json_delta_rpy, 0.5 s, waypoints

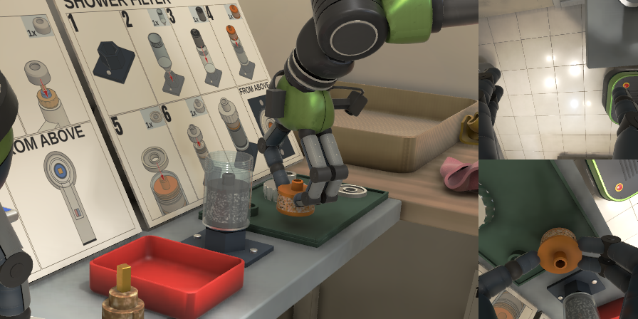R 518 -15 900, 0 0 -100, -89 46 0, 37, tips 0 -27 128, 12 28 130, -12 27 130. L 426 582 976, 14 10 -99, -15 -98 -12, 126, tips 0 75 145, 12 -74 147, -12 -74 147. Base. Camera 105 791 1179, 50 -83 -25, -84 -53 5

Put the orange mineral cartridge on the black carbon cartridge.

{"right": {"position": {"x": 14.6, "y": 56.3, "z": 89.7}, "rotation": {"roll": -0.1, "pitch": -0.1, "yaw": 0.8}, "grip": 0.18, "thumb": {"thumb_x": 0.0, "thumb_y": 8.8, "thumb_z": -3.9}, "index": {"index_x": 0.0, "index_y": -7.1, "index_z": -2.4}, "middle": {"middle_x": 0.0, "middle_y": -7.4, "middle_z": -2.2}}, "left": {"position": {"x": -0.1, "y": -0.1, "z": 0.0}}, "base": {"forward": -0.1, "left": 0.0, "turn_left": 0.0}}
